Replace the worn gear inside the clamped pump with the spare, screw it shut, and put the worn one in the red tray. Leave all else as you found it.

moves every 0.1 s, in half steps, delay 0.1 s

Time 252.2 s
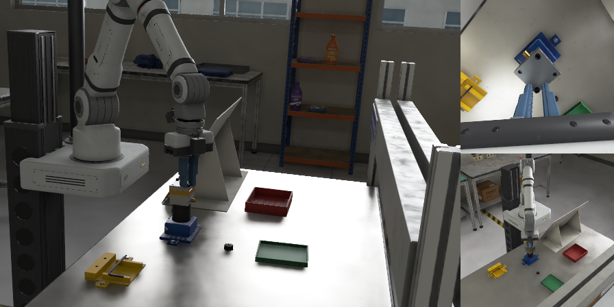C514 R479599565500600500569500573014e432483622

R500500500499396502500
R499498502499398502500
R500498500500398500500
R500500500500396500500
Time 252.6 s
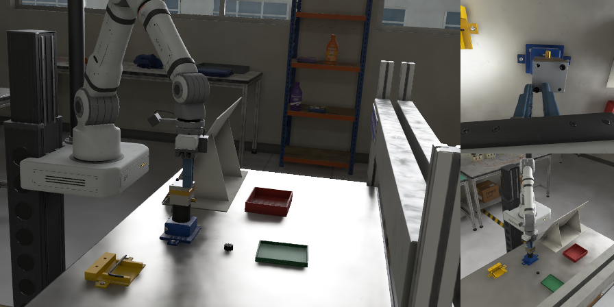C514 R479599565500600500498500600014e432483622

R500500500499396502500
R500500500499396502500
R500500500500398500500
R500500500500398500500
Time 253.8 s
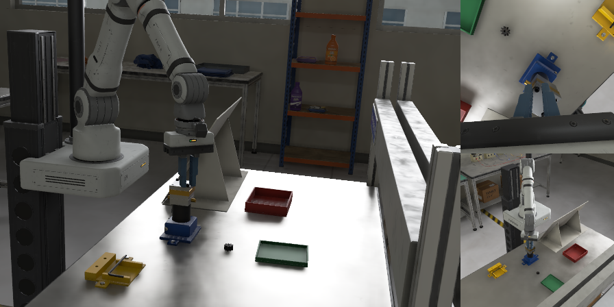C514 R479599565500600500412500453014e432483622

hold
R500500500500502500486
hold
hold
hold
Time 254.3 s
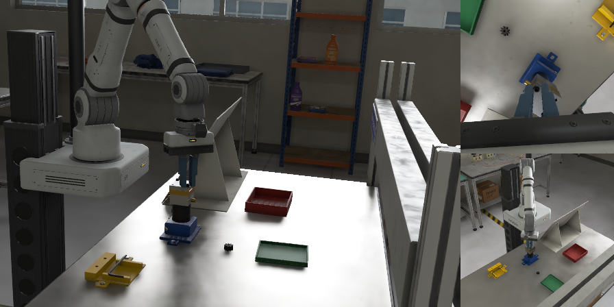C514 R479599565500600500411500454008e432483622

hold
hold
R500500500500522500500
R500500500500564500500
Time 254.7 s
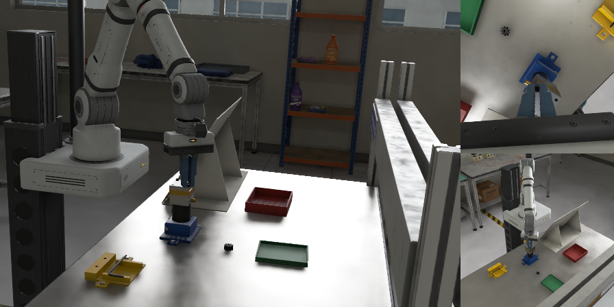C514 R479599565500600500410500456007e432483622

R500500500500594500500
R500500500500602500500
R498500499500602500500
R498500499501602498500
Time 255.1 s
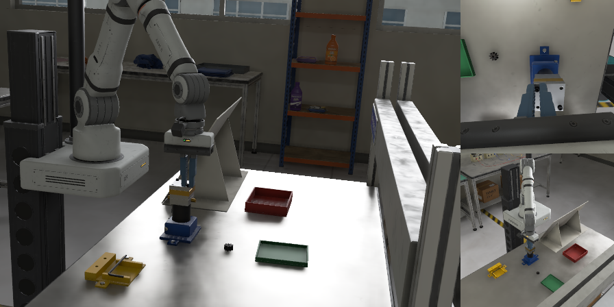C514 R480599565500600499403500523007e432483622

R498500499501604498500
R498500499500604500500
R497500500502604501500
R497500500503604500500
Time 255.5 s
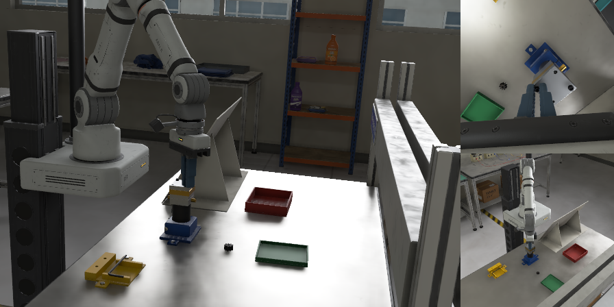C514 R480599565500600500447501585007e432483622

R497500500500602500500
R497500500500602500500
R497500500502604501500
R497500500503604500500
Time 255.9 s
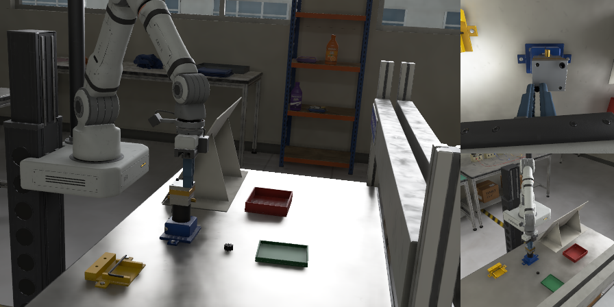C514 R480599565500600499522500598007e432483622

R497500500501602498500
R499500502500602500500
R499500502502604501500
R499500502503604500500
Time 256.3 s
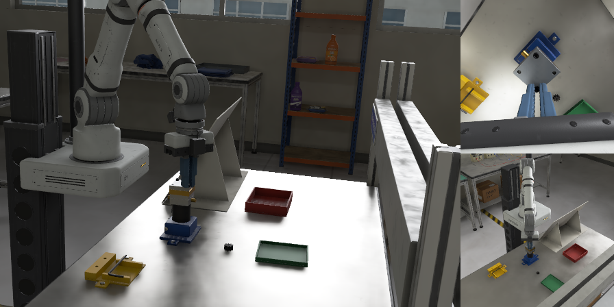C514 R480599565500600500584500554007e432483622

R499500502501604498500
R499500502500604500500
R499500502500602500500
R499500502501602498500
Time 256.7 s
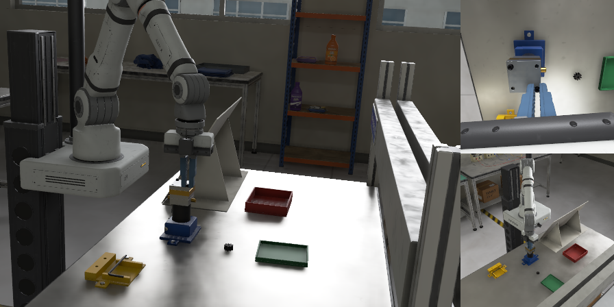C514 R480599565500600500598500479007e432483622

R500500503501604498500
R500500503501604498500
R500500503500602500500
R500500503500604500500
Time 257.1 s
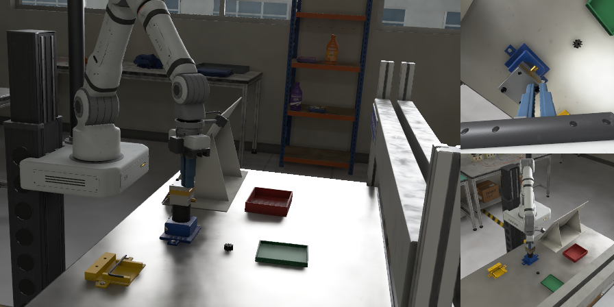C514 R479599565500600500554500416007e432483622

R500500503501604498500
R502500501501604498500
R502500501500602500500
R500500500500602500500
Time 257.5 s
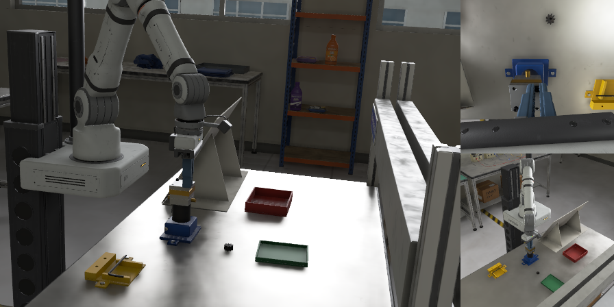C514 R479599565500600500479500402007e432483622

R500500500501580498500
R500500500500540500500
R500500500500510500500
hold
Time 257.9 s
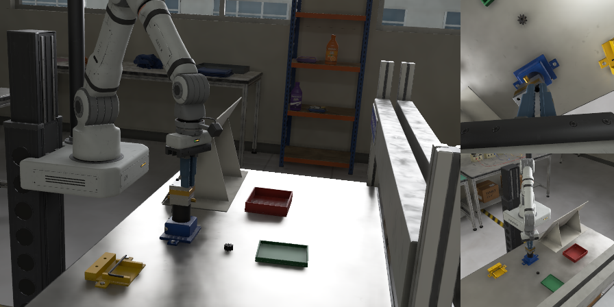C514 R479599565500600500438500422007e432483622

hold
R500500500500500500510
R500500500500500500507
hold
hold
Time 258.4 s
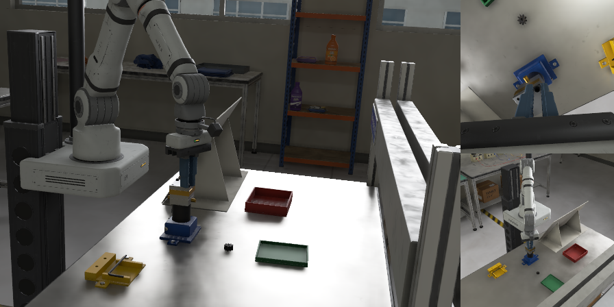C514 R479599565500600500438500422016e432483622

R500500500500474500500
R500500500500430500500
R500500500500400500500
R500500500500392500500
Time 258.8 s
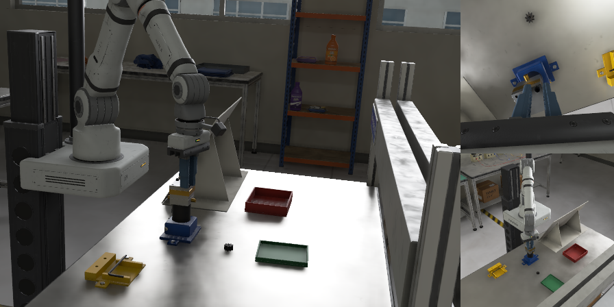C514 R479599565500600500459500409015e432483622

R500500500500390500500
R500500500498390499500
R500500500500390500500
R498500499499390502500
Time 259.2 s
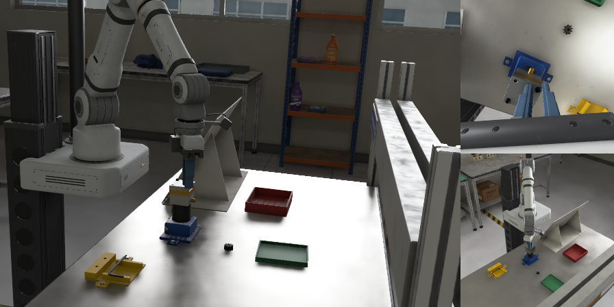C514 R480599565500600500539500408014e432483622

R500500500499390502500
R500500500500390500500
R500500500500390500500
R500500500500390500500
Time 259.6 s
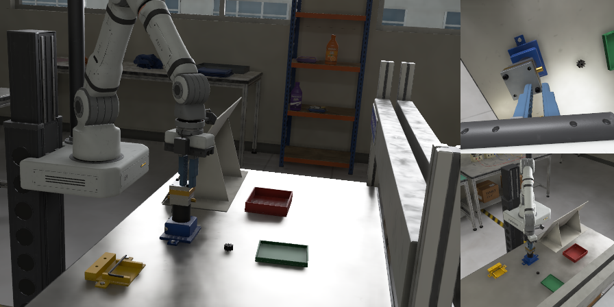C514 R480599565500600500594500467014e432483622

R500500500500390500500
R498500499499390502500
R498500499499390502500
R500500500500390500500
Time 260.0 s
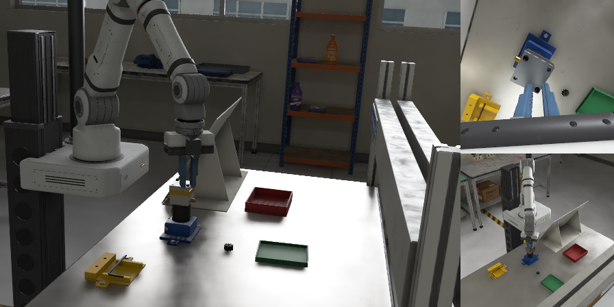C514 R479599565500600500588500547014e432483622

R500500500500390500500
R500500500500390500500
R500500500500390500500
R500500500499390502500
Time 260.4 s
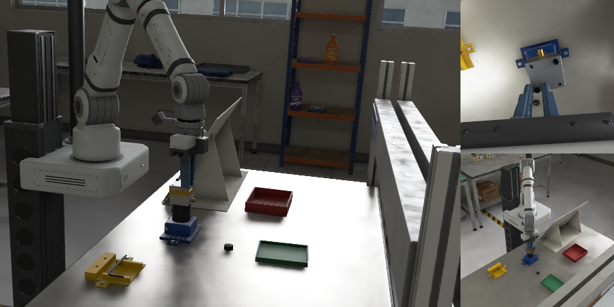C514 R479599565500600500524500597014e432483622

R500500500497390500500
R500500500500390500500
R500500500500390500500
R500500500500390500500
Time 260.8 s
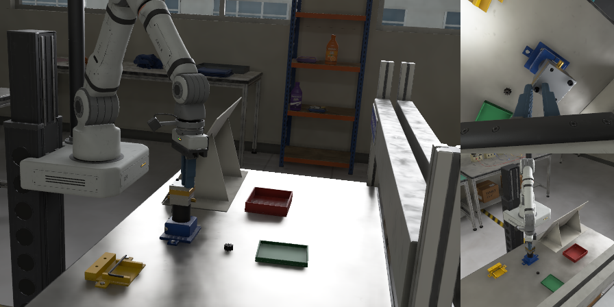C514 R479599565500600500445500583014e432483622

R500500500499390502500
R500500500500390500500
R500500500500390500500
R498500499498390499500
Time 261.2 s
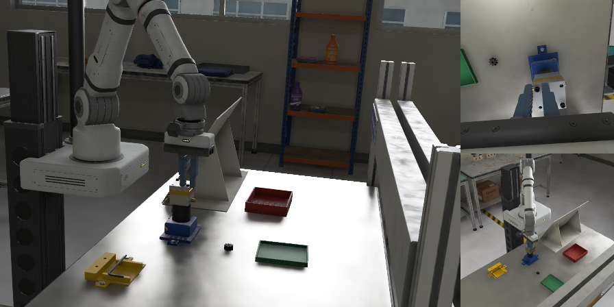C514 R480599565500600500401500515014e432483622

R500500500498416499500
R500500500500460500500
hold
hold
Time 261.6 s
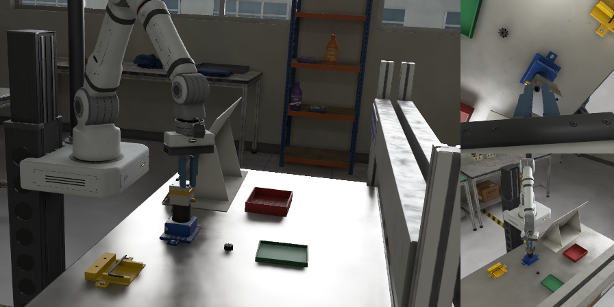C514 R479599565500600500409500458014e432483622

R500500500500500500486
hold
hold
hold
hold
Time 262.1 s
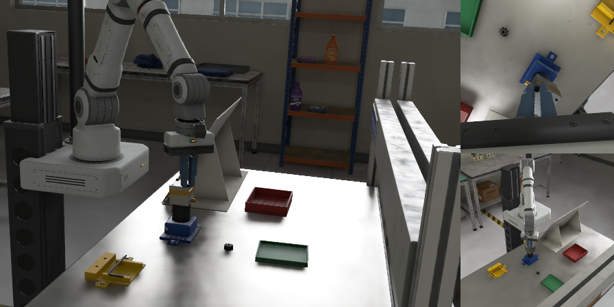C514 R479599565500600500410500457008e432483622

hold
R500500500500508500500
R500500500500544500500
R500500500500582500500
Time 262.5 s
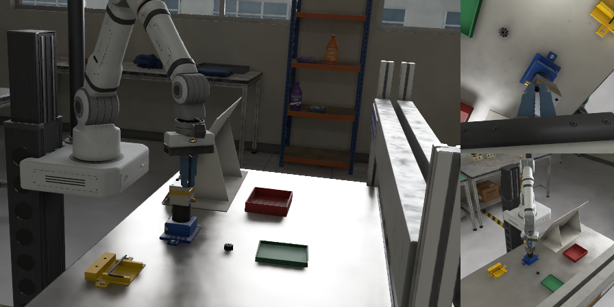C514 R479599565500600500409500459007e432483622

R500500500500600500500
R500500500500604500500
R500500500500606500500
R498500499500606500500
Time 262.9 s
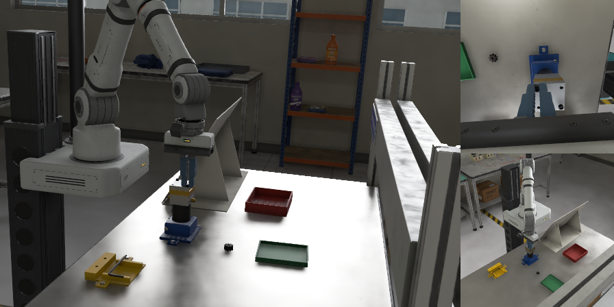C514 R480599565500600500404500527007e432483622

R498500499500604500500
R498500499498604499500
R497500500498604499500
R497500500500606500500
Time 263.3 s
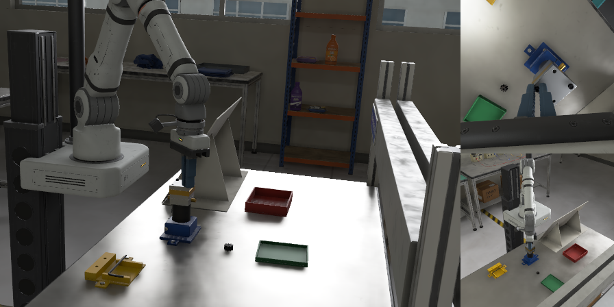C514 R480599565500600500443500582007e432483622

R497500500501606498500
R499500502501604498500
R499500502500604500500
R499500502500604500500
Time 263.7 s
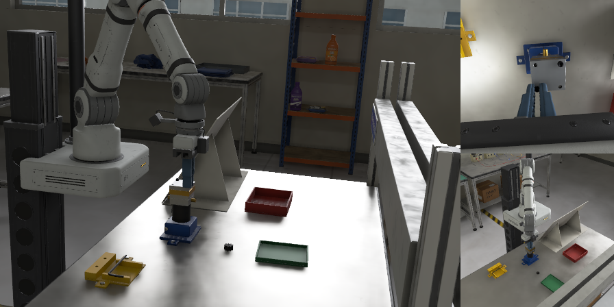C514 R480599565500600500528500596007e432483622

R499500502500606500500
R499500502501606498500
R499500502501604498500
R499500502500604500500
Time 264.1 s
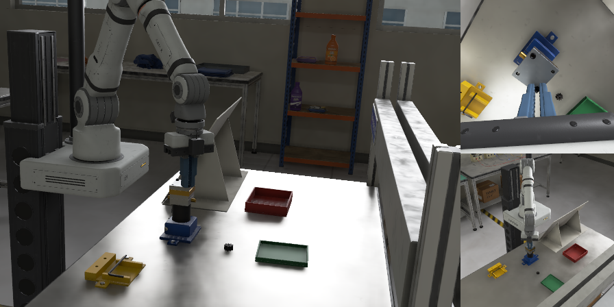C514 R480599565500600500588500547007e432483622

R499500502501606498500
R499500502501606498500
R499500502501604498500
R499500502501604498500
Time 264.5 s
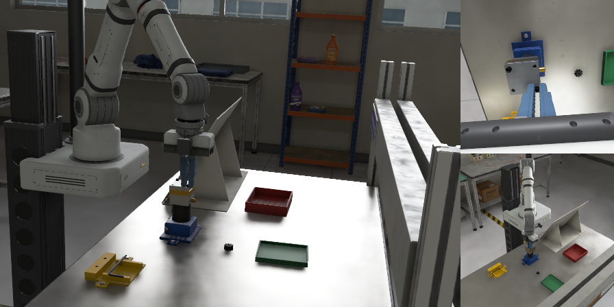C514 R480599565500600500595500470007e432483622

R499500502501604498500
R499500502500606500500
R499500502502606501500
R499500502501606498500
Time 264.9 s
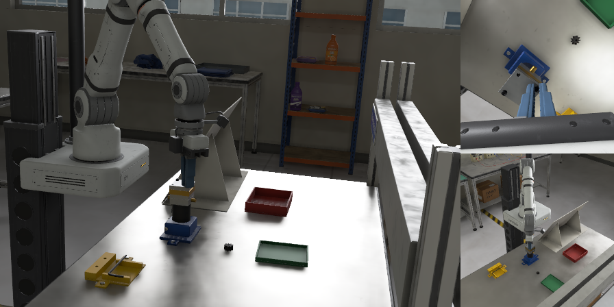C514 R479599565500600500546499411007e432483622

R499500502501606498500
R500500500500598500500
R502500501500560500500
R502500501500522500500
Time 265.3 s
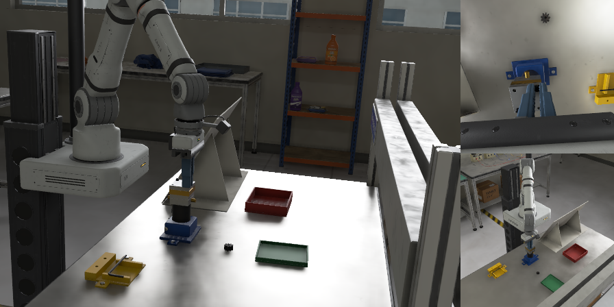C514 R479599565500600500471500404007e432483622

hold
hold
R500500500500500500533
hold
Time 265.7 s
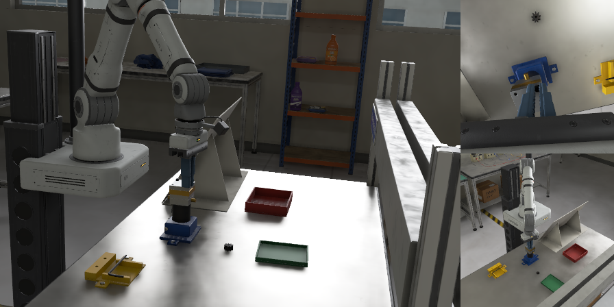C514 R479599565500600500462500408007e432483622

hold
hold
hold
hold
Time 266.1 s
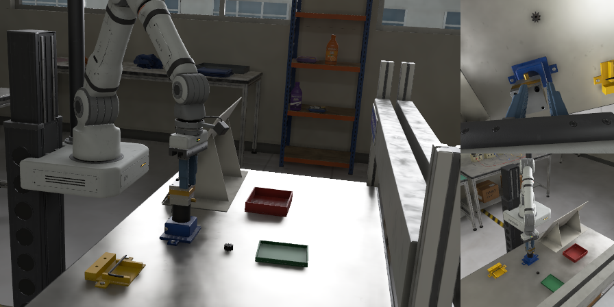C514 R479599565500600500462500408033e432483622

R500498500
R500488500
R500476500501498498500
R503470500501490491500
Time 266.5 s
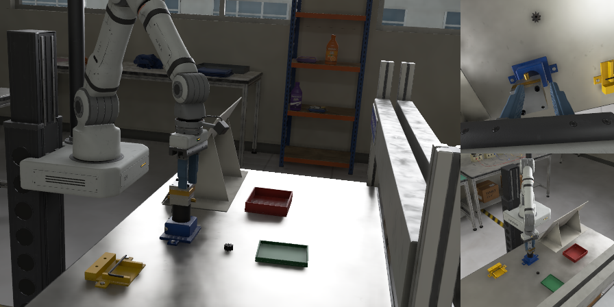C514 R479598565500600500462500408040e432482622

R506472495503484482500
R511480488505478476500
R515490479509474474500
R519502467509474474500
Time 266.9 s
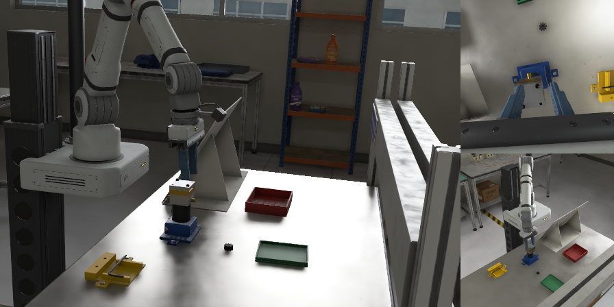C514 R481593564511599503473506404040e428481623

R523512457506476475500
R524522456504476473500
R524532456504476471500
R519544460502476470500
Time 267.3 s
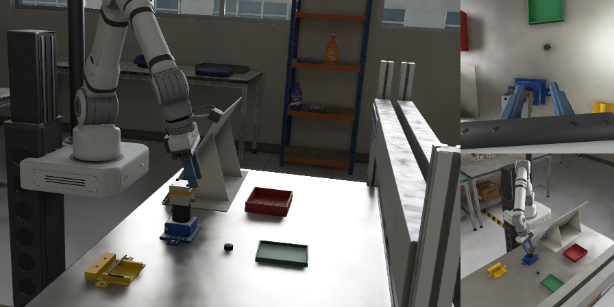C514 R486595556529595512493514401040e429485614

R516550467501476471500
R516556477499478470500
R514558483499478470500
R510556490496480470500
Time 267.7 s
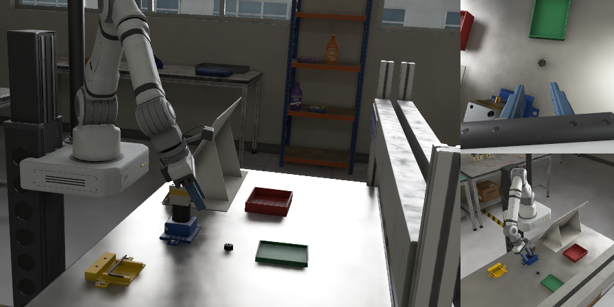C514 R490606549546586520514515402040e430495601

R506550495493482468500
R504538498489486467500
R504524498488490472500
R503510500492494484500
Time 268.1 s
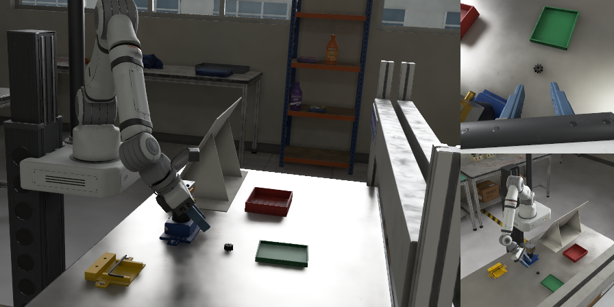C514 R492617547562574524530506405040e430504591

hold
R500500500
hold
R504502501
R527508510
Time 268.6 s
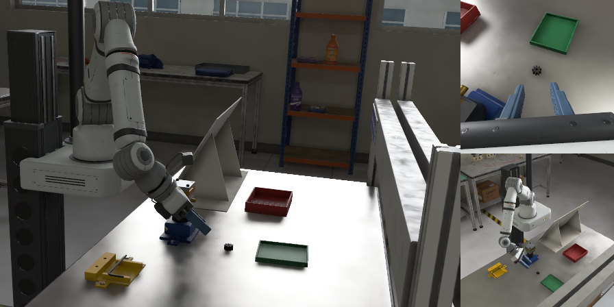C514 R492618547567571523533500405040e429505589

R550518519
R565532522
R565544522
R549548518
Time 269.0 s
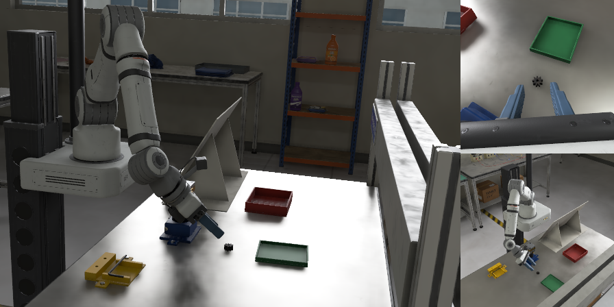C514 R501622550567571523533500405040e435508590

R529544511
R514526505
hold
hold
